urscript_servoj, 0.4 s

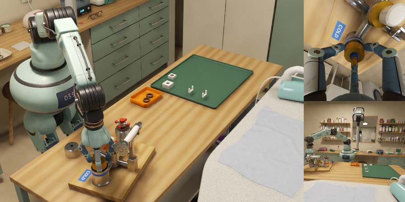R joints 29 57 57 3 63 -45, 576 -326 109, 0 0 -100, 97 25 0, 51, tips 0 -34 146, 29 16 146, -28 17 146. Torso joints 317. Base. Camera 1333 -1034 996, -50 67 -54, 81 59 -2
servoj([0.5124, 0.9924, 0.9898, 0.0458, 1.0920, -0.7802])
rq_move(164)
set_thumb([0.000, -0.034, 0.146])
set_index([0.029, 0.016, 0.146])
set_middle([-0.028, 0.017, 0.146])
set_torso([0.317])
set_base([0.000, 0.000, 0.0000])

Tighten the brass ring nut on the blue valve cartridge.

servoj([0.5125, 0.9947, 0.9849, 0.0460, 1.0972, -1.6272])
rq_move(176)
set_thumb([0.000, -0.031, 0.147])
set_index([0.025, 0.014, 0.147])
set_middle([-0.026, 0.014, 0.147])
set_base([0.000, 0.000, 0.0001])
